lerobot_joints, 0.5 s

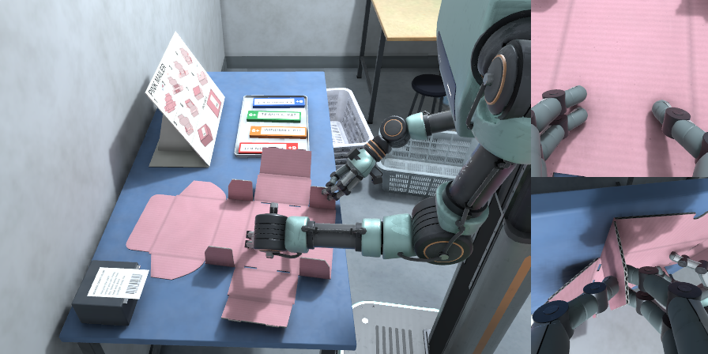R joints -43 -4 112 52 -33 -140, 312 -122 58, 67 43 -60, -32 90 29, 0, tips 0 -8 145, 12 7 147, -12 5 147. L joints 2 -7 81 29 -78 -4, 440 54 23, 9 -57 -81, -100 -5 -8, 62, tips 0 40 146, 12 -39 147, -12 -39 147. Torso joints 828. Base. Camera 312 783 877, 14 -75 -65, -99 -17 -2
{"right_j1.pos": -43.1, "right_j2.pos": -3.8, "right_j3.pos": 111.6, "right_j4.pos": 51.6, "right_j5.pos": -33.3, "right_j6.pos": -140.5, "right_grip.pos": 0, "right_thumb_x.pos": 0.0, "right_thumb_y.pos": -8.0, "right_thumb_z.pos": 144.7, "right_index_x.pos": 11.5, "right_index_y.pos": 7.2, "right_index_z.pos": 146.6, "right_middle_x.pos": -11.5, "right_middle_y.pos": 5.0, "right_middle_z.pos": 146.7, "left_j1.pos": 1.8, "left_j2.pos": -7.1, "left_j3.pos": 81.2, "left_j4.pos": 28.7, "left_j5.pos": -78.4, "left_j6.pos": -3.5, "left_grip.pos": 49, "left_thumb_x.pos": 0.0, "left_thumb_y.pos": 40.1, "left_thumb_z.pos": 145.6, "left_index_x.pos": 11.5, "left_index_y.pos": -38.5, "left_index_z.pos": 146.7, "left_middle_x.pos": -11.5, "left_middle_y.pos": -38.6, "left_middle_z.pos": 146.7, "t1.pos": 827.6, "forward.pos": 0.0, "left.pos": 0.0, "turn_left.pos": 0.0}

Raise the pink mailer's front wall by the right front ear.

{"right_j1.pos": -37.7, "right_j2.pos": -4.7, "right_j3.pos": 117.1, "right_j4.pos": 32.6, "right_j5.pos": -50.2, "right_j6.pos": -117.0, "right_grip.pos": 0, "right_thumb_x.pos": 0.0, "right_thumb_y.pos": 19.9, "right_thumb_z.pos": 127.3, "right_index_x.pos": 11.5, "right_index_y.pos": -14.8, "right_index_z.pos": 133.6, "right_middle_x.pos": -11.5, "right_middle_y.pos": -18.0, "right_middle_z.pos": 133.8, "left_j1.pos": 2.3, "left_j2.pos": -6.9, "left_j3.pos": 79.4, "left_j4.pos": 28.6, "left_j5.pos": -77.7, "left_j6.pos": -4.0, "left_grip.pos": 53, "left_thumb_x.pos": 0.0, "left_thumb_y.pos": 41.0, "left_thumb_z.pos": 145.3, "left_index_x.pos": 11.5, "left_index_y.pos": -38.7, "left_index_z.pos": 146.6, "left_middle_x.pos": -11.5, "left_middle_y.pos": -45.8, "left_middle_z.pos": 148.0, "t1.pos": 827.0, "forward.pos": 0.0, "left.pos": -0.1, "turn_left.pos": 0.0}
